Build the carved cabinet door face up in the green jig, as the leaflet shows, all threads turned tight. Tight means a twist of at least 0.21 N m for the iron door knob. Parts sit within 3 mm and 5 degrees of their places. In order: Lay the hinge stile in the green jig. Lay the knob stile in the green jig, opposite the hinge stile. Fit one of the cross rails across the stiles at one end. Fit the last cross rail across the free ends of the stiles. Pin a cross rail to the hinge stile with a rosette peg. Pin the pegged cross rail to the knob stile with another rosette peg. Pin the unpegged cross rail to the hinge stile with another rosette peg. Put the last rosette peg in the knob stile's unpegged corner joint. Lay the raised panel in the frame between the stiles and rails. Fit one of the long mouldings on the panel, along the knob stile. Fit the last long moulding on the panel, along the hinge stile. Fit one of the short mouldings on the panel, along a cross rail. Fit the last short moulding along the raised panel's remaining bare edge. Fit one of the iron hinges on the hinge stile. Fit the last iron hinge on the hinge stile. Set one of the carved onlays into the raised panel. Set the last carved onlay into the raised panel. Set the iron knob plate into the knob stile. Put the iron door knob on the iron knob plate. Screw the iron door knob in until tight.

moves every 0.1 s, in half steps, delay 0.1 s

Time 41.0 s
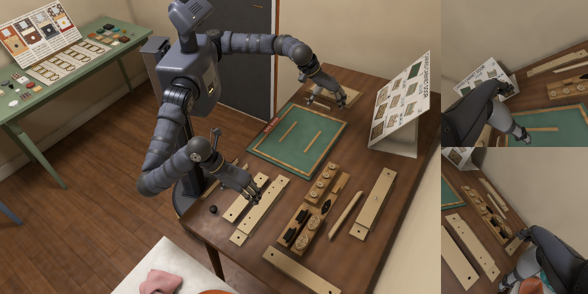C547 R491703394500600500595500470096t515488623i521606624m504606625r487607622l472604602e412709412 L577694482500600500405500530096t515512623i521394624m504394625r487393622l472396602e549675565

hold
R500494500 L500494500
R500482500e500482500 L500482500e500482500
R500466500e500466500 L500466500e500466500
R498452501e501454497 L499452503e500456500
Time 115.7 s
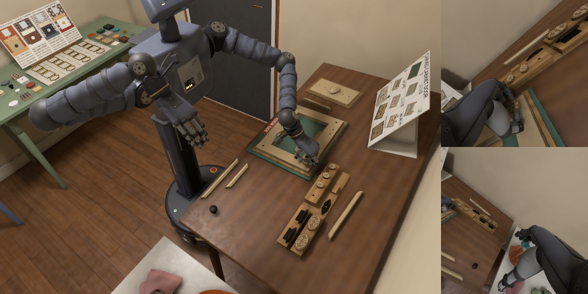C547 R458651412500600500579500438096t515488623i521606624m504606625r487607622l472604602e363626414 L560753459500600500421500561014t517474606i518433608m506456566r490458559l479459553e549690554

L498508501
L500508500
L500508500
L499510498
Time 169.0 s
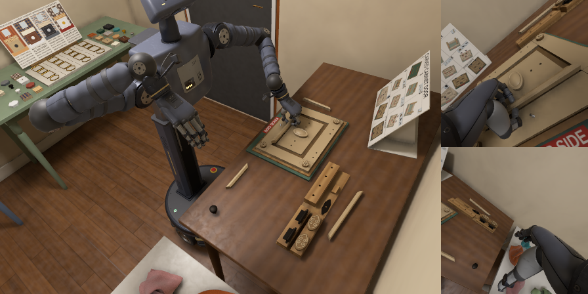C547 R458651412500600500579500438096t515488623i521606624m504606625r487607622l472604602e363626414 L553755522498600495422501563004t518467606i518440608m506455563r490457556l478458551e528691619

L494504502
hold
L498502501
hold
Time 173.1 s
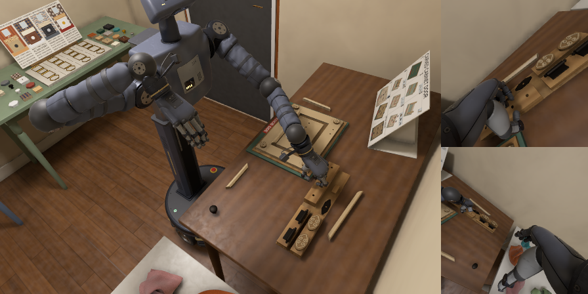C547 R458651412500600500579500439096t515488623i521606624m504606625r487607622l472604602e363626414 L561748430499600500426499567013t518473606i517433607m506457574r490459566l479461559e530703527

B507500500
B520500500
B535500500
B547500500
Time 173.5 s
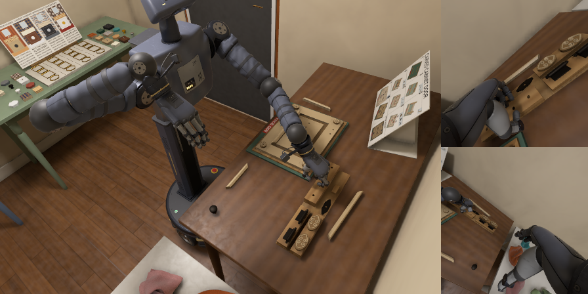C547 R461650410500600499579500439096t515488623i521606624m504606625r487607622l472604602e369626409 L564747428500600499426500567013t518473606i517433607m506457574r490459566l479461559e536703522

B555500500
B556500500
B551500500
B540500499
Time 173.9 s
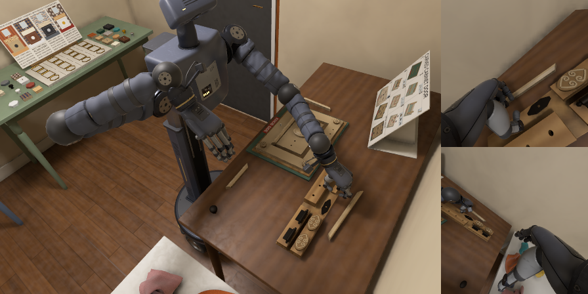C547 R481651394499600500579501439096t515488623i521606624m504606625r487607622l472604602e387626395 L584749413499600500426499567013t518473606i517433607m506457574r490459566l479461559e554703508

B525500499
hold
hold
hold
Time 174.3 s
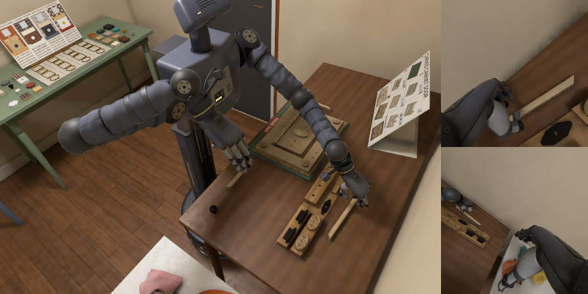C547 R488651389499600500579501438096t515488623i521606624m504606625r487607622l472604602e392626391 L590749407499600500426499567013t518473606i517433607m506457574r490459566l479461559e559703504

hold
hold
L507522495
L505538496
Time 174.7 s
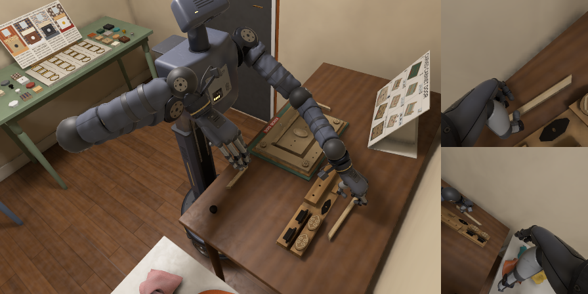C547 R487651389500600500579500438096t515488623i521606624m504606625r487607622l472604602e391626391 L590749407499600500426500567013t518473606i517433607m506457574r490459566l479461559e559703504

L504552499
L504558499
L504554499500498500500
L502540499
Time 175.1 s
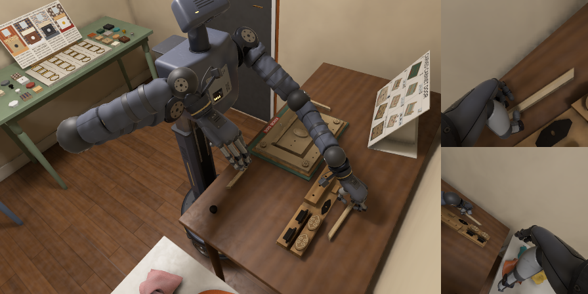C547 R487650390500600500579500438096t515488623i521606624m504606625r487607622l472604602e391626391 L591760407499600500426499567013t518473606i517433607m506457574r490459566l479461559e555705502

L500520500499500498500
hold
hold
Lt499496500i500504500
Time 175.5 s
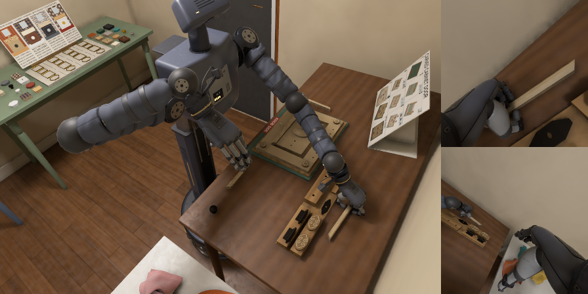C547 R487651390500600500579500438096t515488623i521606624m504606625r487607622l472604602e391626391 L591764407500600500426500567013t518473606i517433607m506457574r490459566l479461559e554706501

Lt500495500
Li501505500
Li500505500
Li501505500
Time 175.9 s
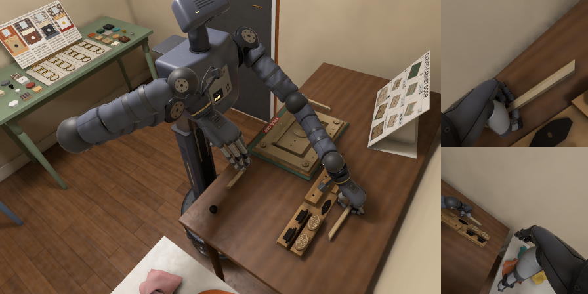C547 R487651390500600500579500438096t515488623i521606624m504606625r487607622l472604602e391626391 L591764407500600500426500567006t518468606i518437608m506457574r490459566l479461559e554706502

Lt500499500i501505500
Lt500501499i500501499
Lt500497498i500503498m500500498r500500498l500500499
Lt501494497i501506497m500500497r500500497l500500497
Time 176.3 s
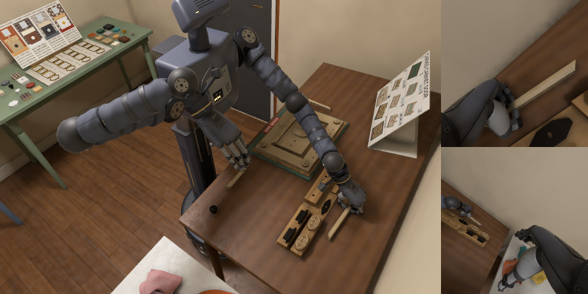C547 R487651390500600500579500438096t515488623i521606624m504606625r487607622l472604602e391626391 L591764407500600500426500567005t518469606i518440607m506457574r490459566l479461559e554706502

Lt500493497i501507497m500500497
Lt501492497i502509496m500500497r500500497
Lm500500497r500500497l501499498
Lm500500497l501499498
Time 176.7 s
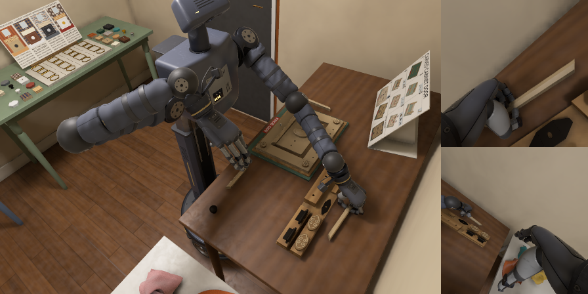C547 R487651390500600500579500438096t515488623i521606624m504606625r487607622l472604602e391626391 L591764407500600500426500567003t518467606i519441608m506456570r490459562l479460556e554706502

Lt500492496m500500497r500500497l501499498
Lm500500497l500500498
hold
L500494500m500500497r500499497l500500498
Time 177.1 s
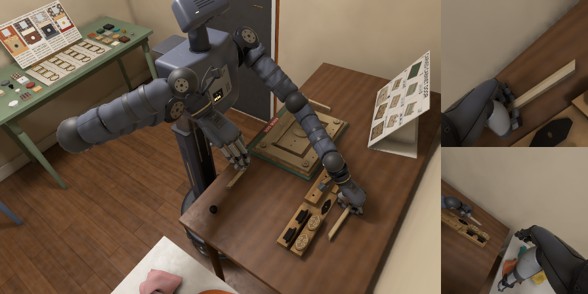C547 R487651390500600500579500438096t515488623i521606624m504606625r487607622l472604602e391626391 L591764407500600500426500567003t518467606i519441608m506456566r490459559l479460554e554706502

L500484500
L502468506
L502454516m500499498r500499498l500499499
L507444545
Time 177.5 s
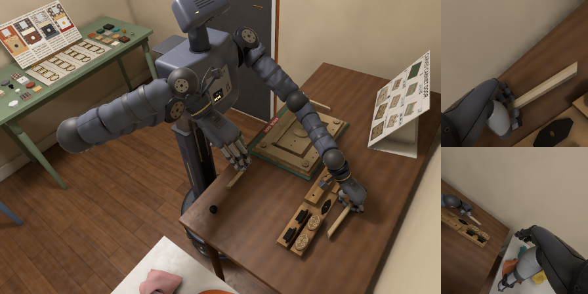C547 R487651389500600500579500438096t515488623i521606624m504606625r487607622l472604602e391626391 L591758408500600500426500567003t518467606i519441608m506456564r490458557l478459552e556705504

L510444574e542508578
L513458598e543510599
L513472611
L514482613
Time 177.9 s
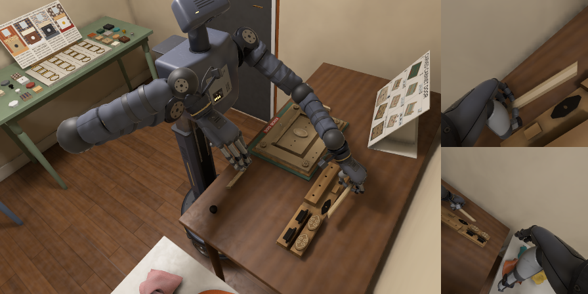C547 R487651390500600500579500438096t515488623i521606624m504606625r487607622l472604602e391626391 L594748427501600500426501567004t518467606i519441608m506455563r490458556l478459551e565708524

L513486604
L509490583
L507492557
L505498528
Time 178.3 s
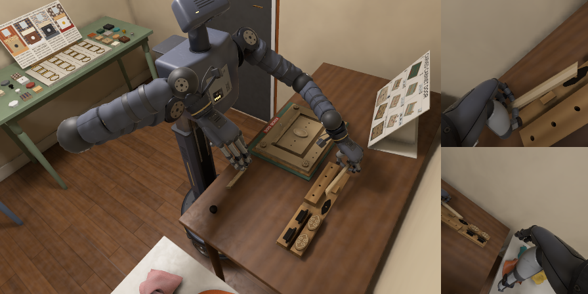C547 R487650390500600500579500438096t515488623i521606624m504606625r487607622l472604602e391626391 L596745445500600500426501567004t518467606i519441608m506455563r490458556l478459551e567708541

L502500510
hold
hold
B499500500
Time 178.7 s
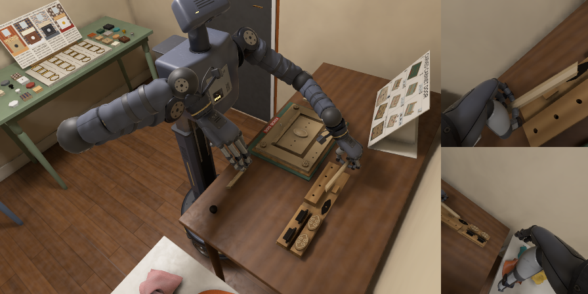C547 R487651389500600500579500438096t515488623i521606624m504606625r487607622l472604602e391626391 L596746446500600500426500567004t518467606i519441608m506455563r490458556l478459551e567708542

B490500500
B476500500
B461500500
B453500500
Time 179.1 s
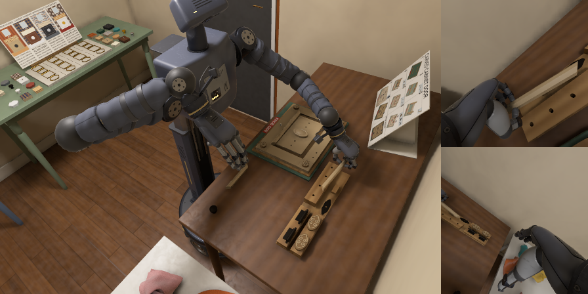C547 R481651394499600500579501438096t515488623i521606624m504606625r487607622l472604602e384626397 L590747451499600501426499567004t518467606i519441608m506455563r490458556l478459551e560708547

B454500501
B464500501
B479500500
hold
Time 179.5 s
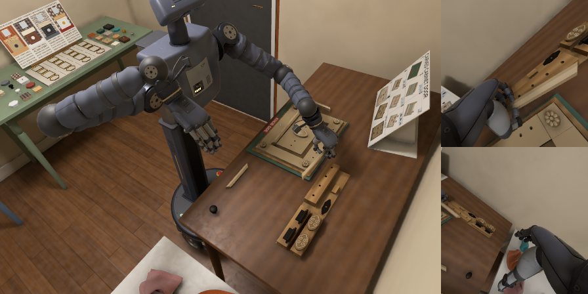C547 R466650406500600499579499438096t515488623i521606624m504606625r487607622l472604602e372626407 L576745462501600500426501567004t518467606i519441608m506455563r490458556l478459551e548708557

Lt501492497r500499500
hold
hold
hold
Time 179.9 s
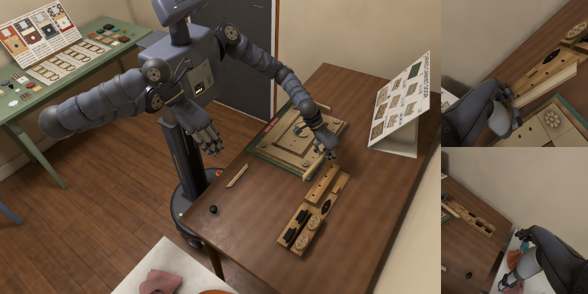C547 R468651404499600500579501438096t515488623i521606624m504606625r487607622l472604602e372626407 L577746461500600500426500567004t518467606i519441608m506455563r490457556l478459551e548708557

hold
hold
L503502501
L503500518
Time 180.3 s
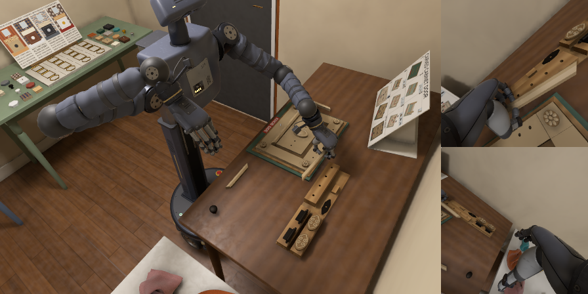C547 R468651404500600500579500438096t515488623i521606624m504606625r487607622l472604602e372626407 L577746461500600500426500567004t518467606i519441608m506455563r490457556l478459551e548708557

L503500542500498500500
L507502572500494500500
L511502594500492500500
L515504608500492500500
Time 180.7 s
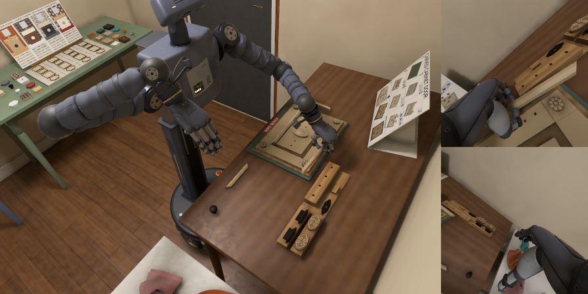C547 R468651405500600500579500438096t515488623i521606624m504606625r487607622l472604602e372626407 L578746475500600500424500565004t518467606i519441608m506455563r490457556l478459551e548708570

L513508611500494500500
L511518605501494502500
L510526591501494502500
L506532558e488480552
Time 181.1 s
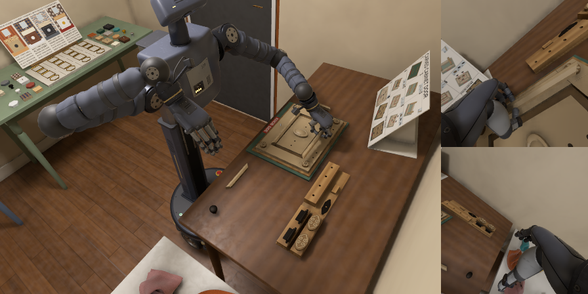C547 R468650405500600500579500438096t515488623i521606624m504606625r487607622l472604602e372626407 L581749497500600500421500561004t518467606i519441608m506455563r490457556l478459551e545703591

L504530526
L503518507
L501508502
hold
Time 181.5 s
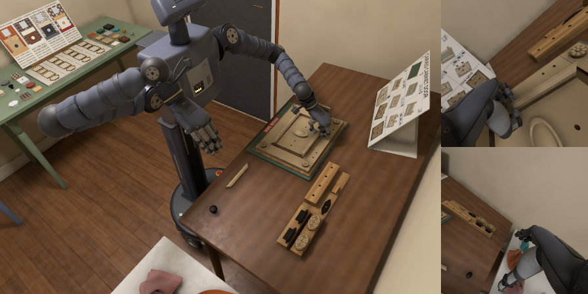C547 R468651405500600500579500438096t515488623i521606624m504606625r487607622l472604602e372626407 L582754500500600500420500561004t518467606i519441608m506455563r490457556l478459551e544702594

hold
hold
L498502501497500499500
L497504503
